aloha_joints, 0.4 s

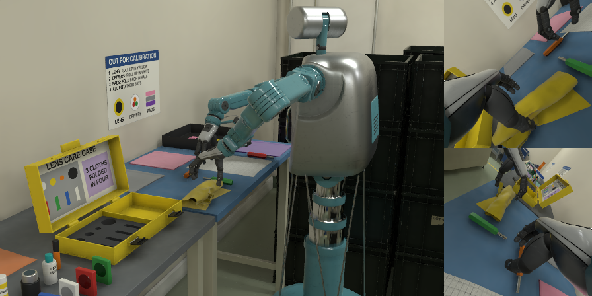R joints 75 3 -87 73 77 -49 -12, 461 133 893, 0 0 -100, 17 99 0, 44, tips 15 18 124, 21 76 125, 4 76 125. L joints 18 92 -55 138 1 -46 90, 363 348 887, 15 0 -99, -99 0 -15, 77, tips 15 -1 124, 21 -93 125, 4 -93 126. Torso joints 326. Base. Camera -371 1905 1462, 38 -89 -26, -92 -40 1
[0.313, 1.605, -0.962, 2.401, 0.026, -0.805, 1.569, 0.80, 0.015, -0.001, 0.124, 0.021, -0.093, 0.125, 0.004, -0.093, 0.126, 1.316, 0.044, -1.518, 1.278, 1.342, -0.863, -0.216, 0.46, 0.015, 0.018, 0.124, 0.021, 0.076, 0.125, 0.004, 0.076, 0.125, 0.326, 0.000, 0.000, 0.000]

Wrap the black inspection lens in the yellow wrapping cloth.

[0.460, 1.470, -0.814, 2.279, 0.746, -0.978, 1.011, 0.81, 0.015, 0.000, 0.124, 0.021, -0.093, 0.125, 0.004, -0.093, 0.125, 1.316, 0.044, -1.518, 1.278, 1.343, -0.863, -0.217, 0.46, 0.015, 0.018, 0.124, 0.021, 0.076, 0.125, 0.004, 0.076, 0.125, 0.326, 0.000, 0.000, 0.000]
